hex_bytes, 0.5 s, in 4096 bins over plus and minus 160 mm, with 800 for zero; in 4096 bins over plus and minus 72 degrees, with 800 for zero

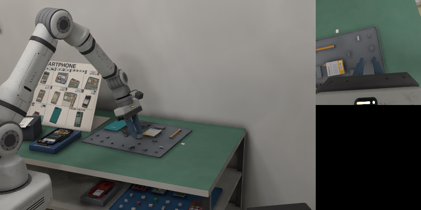R -89 674 1691, 33 93 -16, -55 6 -84, 26. Base. Camera 1539, 0 31 95, 100 1 0

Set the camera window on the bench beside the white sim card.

6E68DF8CC7FE8466E0C42800800800
